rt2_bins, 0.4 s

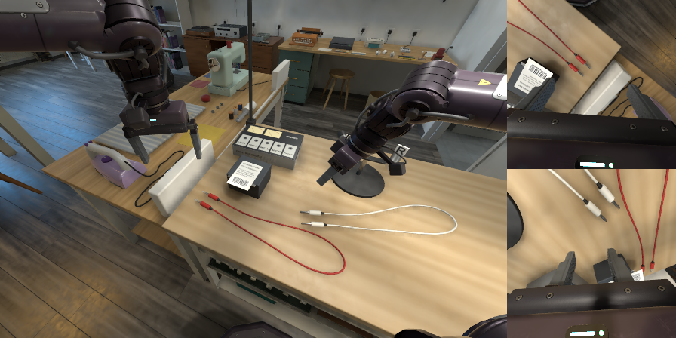R 471 -260 144, 15 30 -94, -61 78 15, 48. L 494 135 245, 0 0 -100, 0 100 0, 110. Base. Head -7 45. Camera 136 -11 537, 70 -9 -71, -12 -99 0

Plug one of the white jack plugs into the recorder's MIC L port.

0 127 124 112 144 104 176 181 128 128 128 128 128 128 0 128 128 128 128 128
